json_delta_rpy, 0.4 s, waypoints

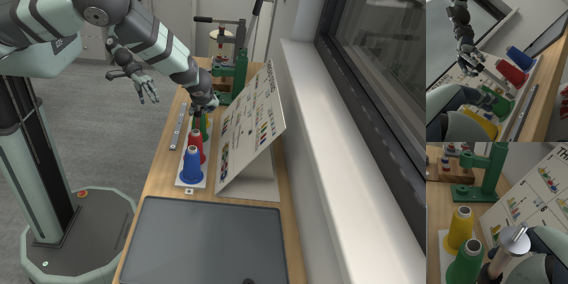R 497 0 920, -39 25 -89, 71 69 -12, 37, tips 12 15 104, 20 64 105, 5 65 105, -8 34 55. L 301 165 837, 36 -34 -87, -64 58 -49, 81, tips 13 11 103, 20 -89 104, 5 -89 105, -8 -34 56. Base. Camera 558 -787 1430, -1 78 -62, 100 6 7

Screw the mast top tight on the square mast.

{"right": {"position": {"x": -0.2, "y": 1.0, "z": -1.2}, "rotation": {"roll": 0.1, "pitch": -0.7, "yaw": 44.5}, "grip": 0.20, "thumb": {"thumb_x": 0.3, "thumb_y": 11.6, "thumb_z": 0.0}, "index": {"index_x": 0.0, "index_y": -11.1, "index_z": 0.0}, "middle": {"middle_x": 0.0, "middle_y": -11.0, "middle_z": 0.0}, "ring": {"ring_x": 0.0, "ring_y": 0.1, "ring_z": -0.1}}, "left": {"position": {"x": 0.2, "y": 0.5, "z": -0.2}, "rotation": {"roll": -0.1, "pitch": 0.0, "yaw": 0.0}, "thumb": {"thumb_x": 0.0, "thumb_y": -0.3, "thumb_z": 0.1}, "index": {"index_x": 0.1, "index_y": 0.0, "index_z": 0.0}, "middle": {"middle_x": 0.1, "middle_y": 0.0, "middle_z": 0.0}, "ring": {"ring_x": -0.1, "ring_y": 0.4, "ring_z": 0.0}}}
